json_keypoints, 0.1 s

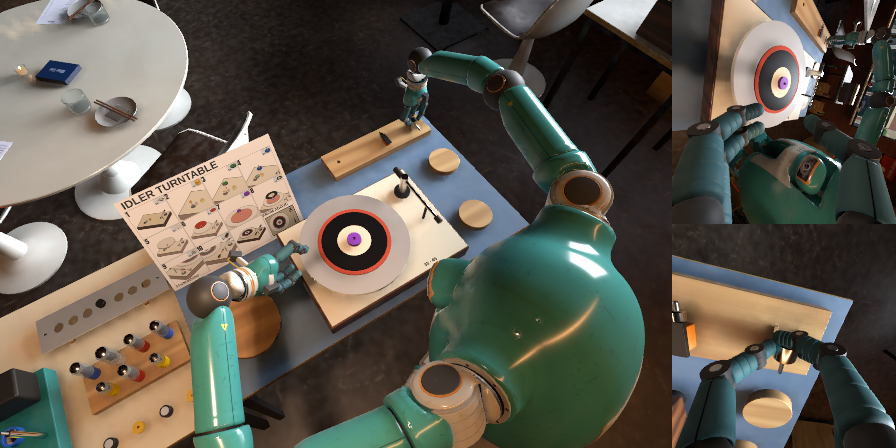R 581 -501 52, -1 -1 -100, -6 -100 1, 8, tips 0 -16 143, 12 -4 141, -12 22 146. L 430 188 281, -4 -77 -64, -2 -64 77, 44, tips 0 31 145, 12 -30 147, -12 -30 146. Base. Camera 112 384 1063, 35 -35 -87, -76 -65 -4
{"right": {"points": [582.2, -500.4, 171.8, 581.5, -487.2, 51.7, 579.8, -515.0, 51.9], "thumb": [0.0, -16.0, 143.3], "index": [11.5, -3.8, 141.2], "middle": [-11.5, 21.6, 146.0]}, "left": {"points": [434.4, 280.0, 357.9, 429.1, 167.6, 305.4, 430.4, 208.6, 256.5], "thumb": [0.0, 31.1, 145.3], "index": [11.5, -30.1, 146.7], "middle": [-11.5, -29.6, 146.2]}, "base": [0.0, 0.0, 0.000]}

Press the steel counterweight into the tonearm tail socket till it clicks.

{"right": {"points": [582.3, -498.2, 198.9, 581.7, -488.9, 78.8, 580.4, -508.9, 79.0], "thumb": [0.0, -1.2, 137.4], "index": [11.5, -3.7, 142.5], "middle": [-11.5, 3.0, 140.0]}, "left": {"points": [433.9, 280.1, 358.5, 428.7, 167.8, 305.9, 430.0, 208.6, 257.1], "thumb": [0.0, 31.4, 145.6], "index": [11.5, -29.7, 145.9], "middle": [-11.5, -29.8, 146.1]}, "base": [0.0, 0.1, 0.000]}
